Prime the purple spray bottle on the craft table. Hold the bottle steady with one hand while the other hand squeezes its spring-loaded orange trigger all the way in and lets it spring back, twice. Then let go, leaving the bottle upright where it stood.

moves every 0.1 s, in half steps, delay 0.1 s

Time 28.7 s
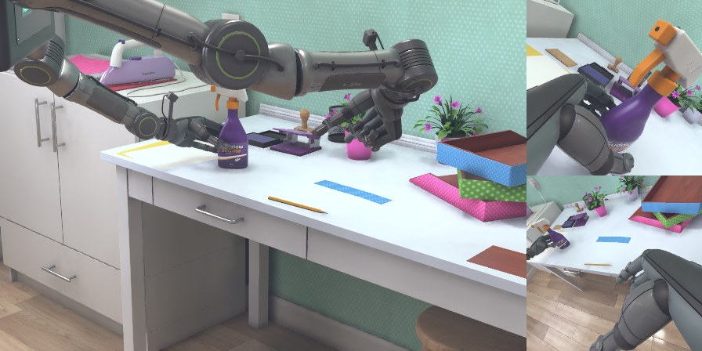C518 R534609650426561528555531577073t518493648i518617649m507552588r488547578l474546570e484560579 L479658816590541487485500401067t518487648i525402649m505401649r485400645l468399631e370591755

Lt500489500i500510500m500511500r500510500l499504498
Lt500490500i500502500m500511500r500511500
Lt500491500i500498500m500498500r500511500l500504499
Lt500496499i500504499m499500500r500505500l500507500
Lt501487497i500511499m500504499r500503499l500508500
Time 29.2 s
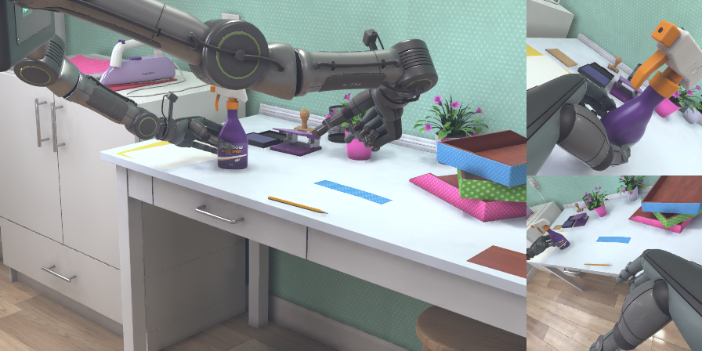C518 R534609650426561528555531577073t518493648i518617649m507552588r488547578l474546570e484560579 L479658816590541487485500401048t518476649i525410649m505410649r485414646l468409630e370591755

Lt502477494i499515498m500508499r500505498
Lt502475493m500506498
L500488496t502473493i499515497m500508498r500504499l500502500
L502478497500502500500i500516497l500503500
L510470495500506500500
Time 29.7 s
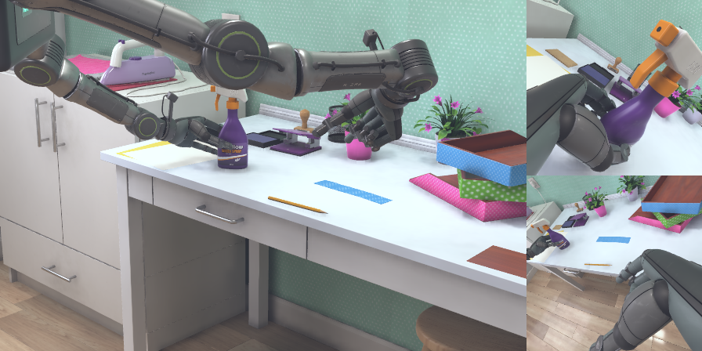C518 R534609650426561528555531577073t518493648i518617649m507552588r488547578l474546570e484560579 L479658816590541487485500401045t518475648i525412649m504412649r485414645l468414630e370591755

L521464496500512500500
L528466493500516500500
L529474495500516500500
L529482495501516498500
L532488494501516498500
